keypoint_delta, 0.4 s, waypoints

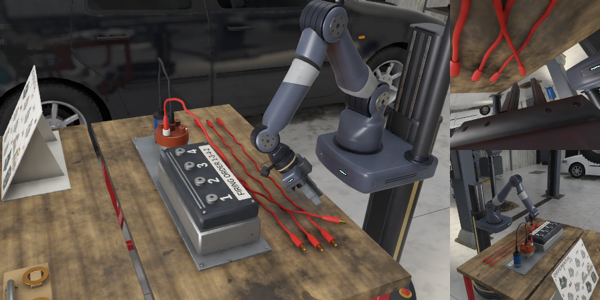R 279 705 1016, 69 70 -16, 23 -1 97, 26. Base. Camera 779, 2 49 87, 100 -3 0

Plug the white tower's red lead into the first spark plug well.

R548554494488503487497504484
